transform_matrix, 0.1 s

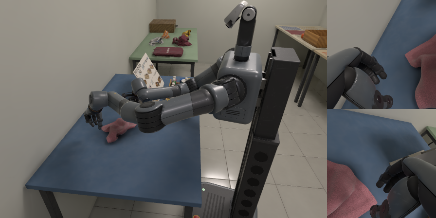R 615 -34 89, -5 5 -100, 68 -73 -7, 36, tips 16 21 123, 26 73 125, 6 73 124, -13 40 67. L 704 215 123, -4 2 -100, -92 39 5, 33, tips 17 -22 123, 26 -71 124, 6 -72 124, -13 -40 67. Base. Camera 56 968 789, 29 -80 -52, -94 -34 -1
right matrix: 0.733 0.679 -0.047 0.615 0.681 -0.731 0.046 -0.034 -0.003 -0.066 -0.998 0.089; gripper: 0.036; thumb: 0.016 0.021 0.123; index: 0.026 0.073 0.125; middle: 0.006 0.073 0.124; ring: -0.013 0.040 0.067
left matrix: -0.394 -0.918 -0.044 0.704 -0.919 0.394 0.017 0.215 0.002 0.047 -0.999 0.123; gripper: 0.033; thumb: 0.017 -0.022 0.123; index: 0.026 -0.071 0.124; middle: 0.006 -0.072 0.124; ring: -0.013 -0.040 0.067
base: 0.000 0.000 0.000

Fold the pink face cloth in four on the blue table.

right matrix: 0.733 0.679 -0.042 0.613 0.681 -0.731 0.045 -0.033 0.000 -0.062 -0.998 0.092
left matrix: -0.394 -0.918 -0.039 0.702 -0.919 0.394 0.015 0.217 0.001 0.042 -0.999 0.125; index: 0.025 -0.071 0.124
base: 0.015 0.000 -0.015
